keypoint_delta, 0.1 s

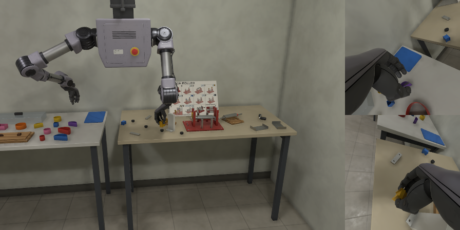R -76 725 1854, 14 97 -18, -89 21 41, 20, tips 15 30 124, 22 65 125, 5 65 125, -12 62 122, -31 62 109. L -689 591 1913, 0 100 1, -22 1 -98, 31, tips 15 -24 124, 23 -70 125, 5 -70 125, -13 -70 121, -33 -71 109. Base. Camera 822, 0 34 94, 100 0 0

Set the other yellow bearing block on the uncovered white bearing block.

R500448501487503504513497492t501508498i500495499m500499500r500498499l500500500 L500500500499500496501500504t500500500i500500500m500500500r500500500l500500500 B500500500
